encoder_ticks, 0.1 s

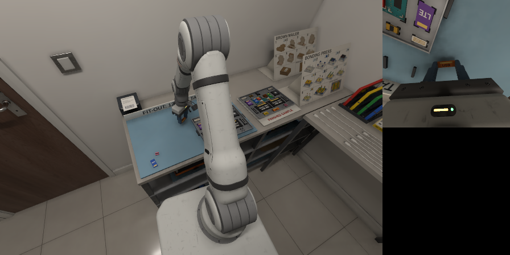R joints 0 35 110 0 35 143, 566 2 43, 0 0 -100, -61 79 0, 43. Torso joints 492. Base. Head -17 52. Camera -3 128 697, 59 -18 -78, -29 -96 0
2045,2447,3297,2049,2446,3671,43,492,0,0,2048,1853,2634

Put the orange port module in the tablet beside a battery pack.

2059,2417,3311,2050,2462,3578,37,492,0,0,2048,1853,2634
